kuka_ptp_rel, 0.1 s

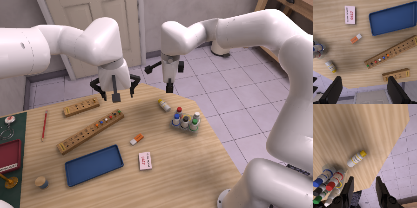R joints 142 -36 -120 107 -35 63 -39, 572 -208 979, -6 -3 -100, 97 -24 -5, 47. L joints 22 9 17 109 -3 62 -140, 463 16 1073, 0 0 -100, 0 100 0, 89. Camera -65 -29 1625, 63 -12 -76, -18 -98 0

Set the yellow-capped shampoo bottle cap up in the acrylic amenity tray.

R: PTP_REL {A1 4.31, A2 -0.72, A3 -3.28, A4 -1.88, A5 0.89, A6 0.16, A7 10.64}
